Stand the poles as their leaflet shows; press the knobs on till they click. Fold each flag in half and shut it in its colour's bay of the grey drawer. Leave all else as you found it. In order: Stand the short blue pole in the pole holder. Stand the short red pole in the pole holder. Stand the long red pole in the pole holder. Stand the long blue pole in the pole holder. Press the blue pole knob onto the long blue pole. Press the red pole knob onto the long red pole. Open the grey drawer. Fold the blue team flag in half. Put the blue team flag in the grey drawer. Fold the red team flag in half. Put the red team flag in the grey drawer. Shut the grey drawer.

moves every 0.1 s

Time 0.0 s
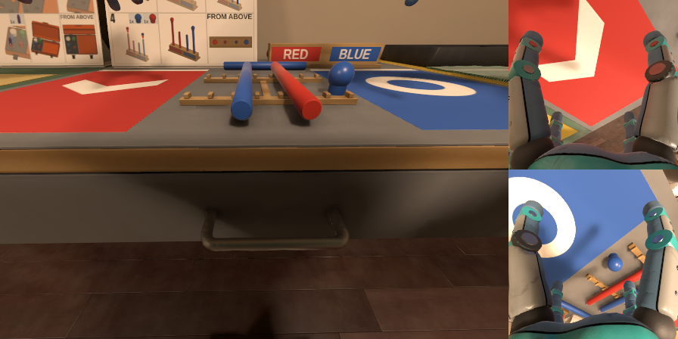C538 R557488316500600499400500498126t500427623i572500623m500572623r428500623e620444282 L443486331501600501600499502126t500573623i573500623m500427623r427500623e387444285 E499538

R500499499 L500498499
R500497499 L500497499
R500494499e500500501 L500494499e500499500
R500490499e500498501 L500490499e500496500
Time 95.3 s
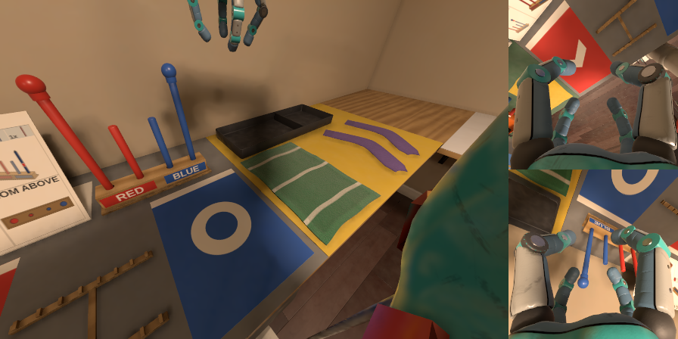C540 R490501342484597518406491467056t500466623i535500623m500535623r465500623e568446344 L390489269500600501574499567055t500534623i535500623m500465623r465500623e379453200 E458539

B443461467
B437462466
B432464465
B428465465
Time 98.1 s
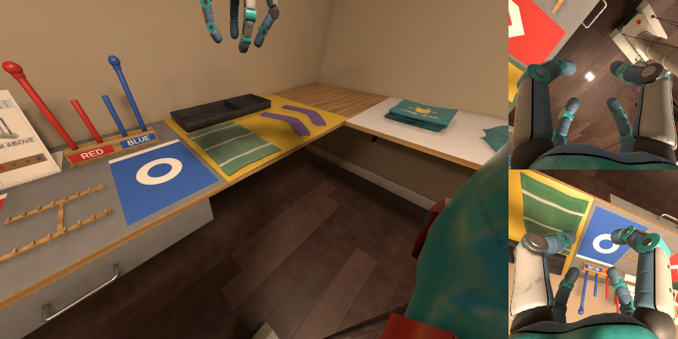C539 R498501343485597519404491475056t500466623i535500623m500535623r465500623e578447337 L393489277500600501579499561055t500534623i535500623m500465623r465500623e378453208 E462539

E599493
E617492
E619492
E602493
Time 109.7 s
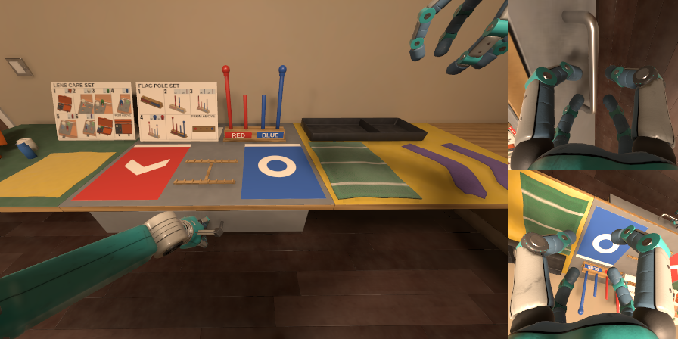C536 R568502320500597524408491539056t500466623i535500623m500535623r465500623e628448267 L455620333500582557570541442039t500527623i526500623m500475623r473500623e421543248 E500536

L498516512t500498501i499500501m500502501r501500501
L500513509t500496501i497500501m500503501r503500501
L500509506i498500501m500502501
Lt500495500i496500500m500504500r504500500
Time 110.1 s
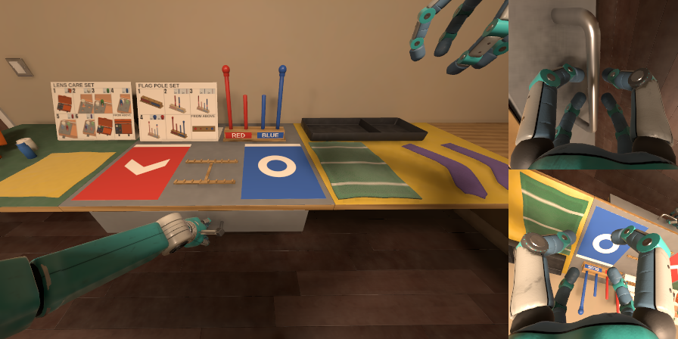C536 R568502320500597524408491539056t500466623i535500623m500535623r465500623e628448267 L454628338500582557570541442030t500522623i522500623m500478623r477500623e428540255 E500536

L500500500t500494500i495500500m500505500r505500500
L500499497t500494500i496500500m500505500r505500500
L500498495t500495500i496500500m500505500r505500500
L499499494t500495500i495500500m500505500r505500500
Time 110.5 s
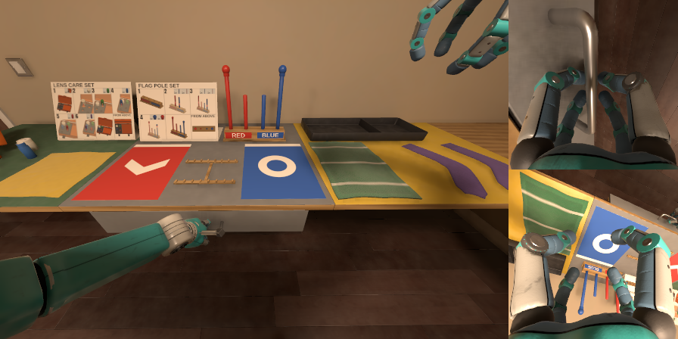C536 R568502320500597524408491539056t500466623i535500623m500535623r465500623e628448267 L454628337500582557570541442019t500516623i517500623m500484623r482500623e428540254 E500536

L499499493t500495500i495500500m500505500r505500500
L500498493t500495500i499500500m500501500r505500500
L500499492t500495500i500500499m500501499r505500500
Lt500495500r505500500
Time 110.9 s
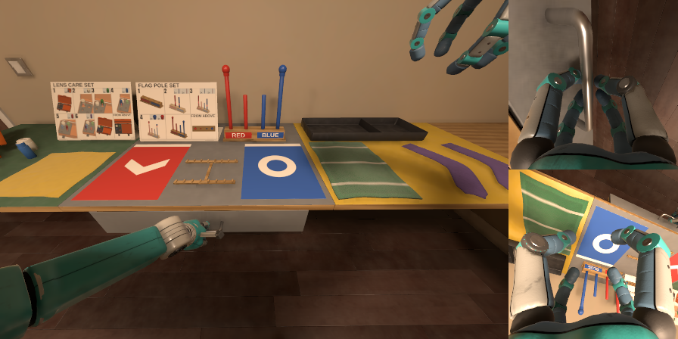C536 R568502320500597524408491539056t500466623i535500623m500535623r465500623e628448266 L454628335500582558570541442014t500510623i518500625m500483625r487500623e427541252 E500536

Lt500495500r506500500
L500499494t500494500r506500500
Lr506500500
Lt500497499i495500498m500506498r505500498
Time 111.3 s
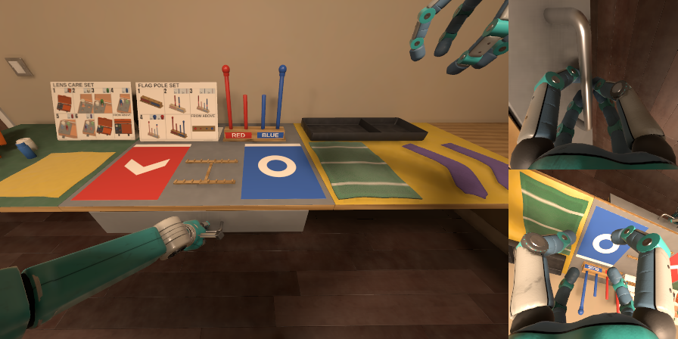C536 R568502320500597524408491539056t500466623i535500623m500535623r465500623e628448266 L454628335500582557570541442010t500505625i520500624m500482625r491500625e427541252 E500536

L500499495t500496497i491500497m500509496r507500496
L500499501503500500500
L500500506508499500500m500509496r506500496
L500499506512499500500i494500497
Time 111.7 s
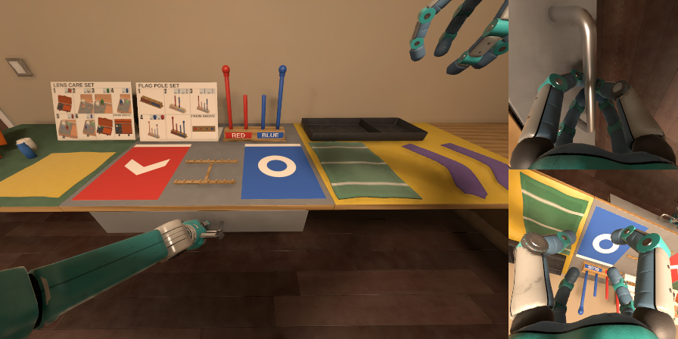C536 R568502320500597524408491539056t500466623i535500623m500535623r465500623e628448267 L454628337500579562570544444004t500505623i514500623m500487622r492500624e429541252 E500536

L500499504513500500500t500486490i482500489m500518489r521500485
L500499503512500500500t500481486i478500484m500523484r527500479
L501498501510500500500t500485490i484500490m500516490r523500484
L501497499508501500500t500483488i483500489m500518488r526500481
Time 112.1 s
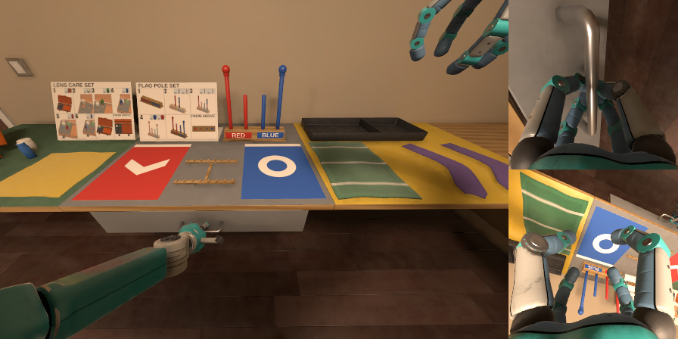C536 R568502320500597524408491539056t500466623i535500623m500535623r465500623e628448267 L454628339500566575571553453000t500503622i508500619m500494619r493500623e433542250 E500536

L501496498506501500500t500480485i479500485m500521484r529500476
L501495496t500479484i478500483m500523482r531500474
L501493494t500477482i476500480m500524480r532500471
L501492493t500475478i473500476m500527475r535500466
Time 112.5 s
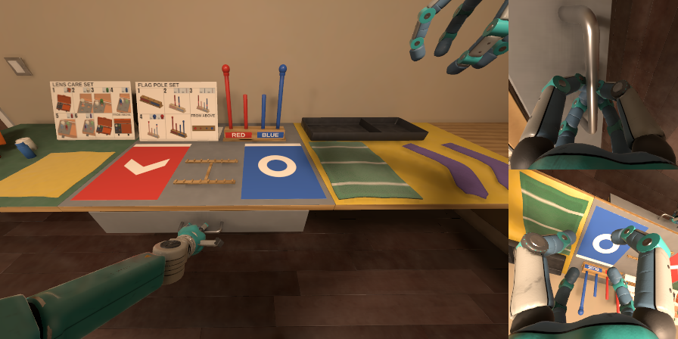C537 R568502320500597524408491539056t500466623i535500623m500535623r465500623e628448266 L454628338500564577570555455000t500504622i507500619m500494619r494500622e433543247 E500536

L501490491t500472475i470500472m500530471r537500461
L501489488t500471473i469500469m500531468r538500459
L501489487t500470473
L501488487
